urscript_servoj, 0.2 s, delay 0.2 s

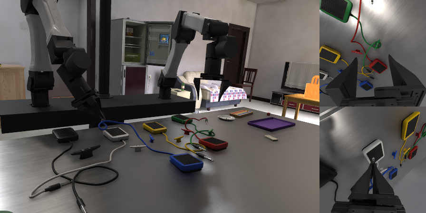R joints 12 -3 143 10 69 45, 331 -153 867, 39 44 -81, 34 75 57, 5. L joints 13 31 73 71 88 -28, 443 225 938, 8 -5 -100, 66 75 2, 75. Camera 1053 -434 1088, -80 57 -22, 57 82 7
servoj([0.2020, -0.0494, 2.4896, 0.1752, 1.2064, 0.7796]) # right
rq_move(239) # right
servoj([0.2340, 0.5393, 1.2774, 1.2405, 1.5425, -0.4923]) # left
rq_move(1) # left

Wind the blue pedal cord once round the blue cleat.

servoj([0.0860, 0.1647, 2.2074, 0.2627, 1.1126, 0.5136]) # right
rq_move(253) # right
